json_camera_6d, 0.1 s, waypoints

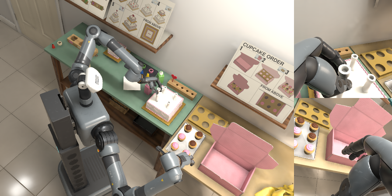R 161 339 1400, -10 58 81, 86 -36 36, 96, tips 17 -13 122, 29 106 123, 6 107 125, -18 107 121. L 75 -47 1810, 45 81 37, -68 58 -45, 10, tips 17 -33 124, 25 -58 124, 6 -61 125, -13 -42 56. Base. Camera 1632, 10 -58 -81
{"right": {"position": [0.161, 0.339, 1.400], "rotation": [-0.502, -0.733, 0.459, 0.859, -0.362, 0.362], "gripper": 0.096, "thumb": [0.017, -0.013, 0.122], "index": [0.029, 0.106, 0.123], "middle": [0.006, 0.107, 0.125], "ring": [-0.018, 0.107, 0.121]}, "left": {"position": [0.075, -0.047, 1.810], "rotation": [0.580, 0.043, -0.814, -0.676, 0.583, -0.451], "gripper": 0.010, "thumb": [0.017, -0.033, 0.124], "index": [0.025, -0.058, 0.124], "middle": [0.006, -0.061, 0.125], "ring": [-0.013, -0.042, 0.056]}, "base": [0.000, 0.000, 0.000]}

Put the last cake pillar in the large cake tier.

{"right": {"position": [0.161, 0.338, 1.400], "rotation": [-0.502, -0.733, 0.459, 0.859, -0.362, 0.362], "gripper": 0.096, "thumb": [0.017, -0.013, 0.122], "index": [0.029, 0.106, 0.124], "middle": [0.006, 0.107, 0.125], "ring": [-0.018, 0.107, 0.121]}, "left": {"position": [0.073, -0.042, 1.817], "rotation": [0.567, -0.007, -0.824, -0.675, 0.569, -0.470], "gripper": 0.000, "thumb": [0.018, -0.044, 0.121], "index": [0.024, -0.054, 0.123], "middle": [0.006, -0.056, 0.123], "ring": [-0.013, -0.042, 0.056]}, "base": [0.000, 0.000, 0.000]}
